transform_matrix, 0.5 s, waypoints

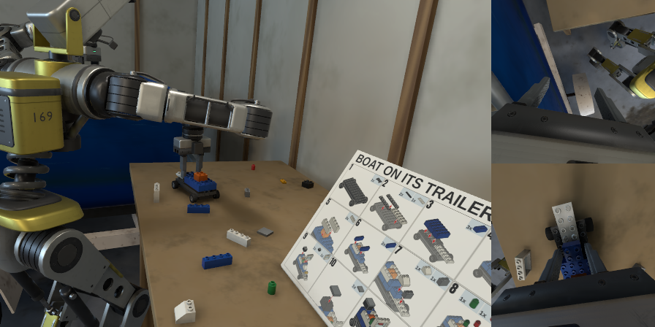R 360 -185 59, 0 0 -100, 89 -46 0, 43. L 310 222 312, 0 0 -100, -91 -42 0, 86. Base. Camera -548 -809 419, 87 41 -27, 45 -89 9
right matrix: 0.459 0.889 0.001 0.360 0.889 -0.459 0.000 -0.185 0.000 0.001 -1.000 0.059; gripper: 0.043
left matrix: 0.421 -0.907 0.002 0.310 -0.907 -0.421 -0.002 0.222 0.002 -0.001 -1.000 0.312; gripper: 0.086
base: 0.000 0.000 0.000

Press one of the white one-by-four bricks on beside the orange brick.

right matrix: 0.631 0.776 0.002 0.327 0.776 -0.631 0.000 -0.232 0.001 0.002 -1.000 0.110; gripper: 0.089
left matrix: 0.421 -0.907 0.001 0.310 -0.907 -0.421 -0.002 0.222 0.002 -0.001 -1.000 0.312
